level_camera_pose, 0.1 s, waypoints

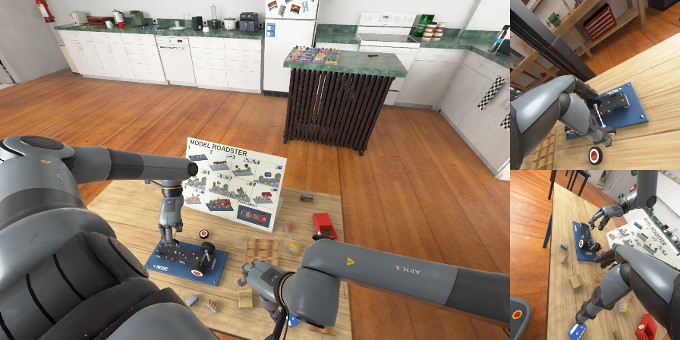R 12 581 200, -1 100 0, -66 -1 75, 96, tips 17 -13 122, 29 106 123, 6 107 125, -18 107 121. L -282 654 434, 0 100 2, -5 -2 100, 80, tips 16 3 125, 28 -93 127, 6 -93 125, -14 -43 56. Base. Head 38 41. Camera 757, 0 65 76, 100 0 0
R503645300499600500434499575096t500500500i500500500m500500500r500500500 L430663359500600502495498600080t500500500i500500500m500500500r500500500 B500500500 E500500

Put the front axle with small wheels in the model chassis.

R503645300500600500435500576096 L426663356499600501504499600065t501485502i500501500m500514499
